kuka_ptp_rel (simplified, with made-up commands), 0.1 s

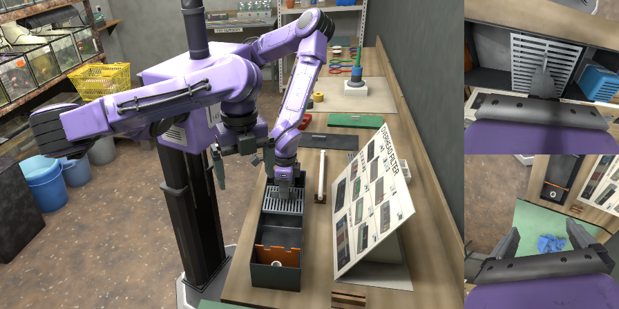R joints 155 70 46 119 74 121 -139, 399 -310 379, 0 0 -100, 64 76 0, 94. L joints 119 -4 49 109 -52 -49 126, 344 -37 111, -3 -1 -100, -38 92 0, 3. Torso joints 836. Base. Camera 734 -772 791, -52 67 -53, 82 56 -10

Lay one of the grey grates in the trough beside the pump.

R: PTP_REL {A1 0.17, A2 0.20, A3 -0.04, A4 0.21, A5 -0.13, A6 0.14, A7 0.01}
L: PTP_REL {A1 -1.17, A2 -1.00, A3 -1.17, A4 -0.49, A5 -1.70, A6 1.45, A7 0.61}
L: GRIP(0.0)
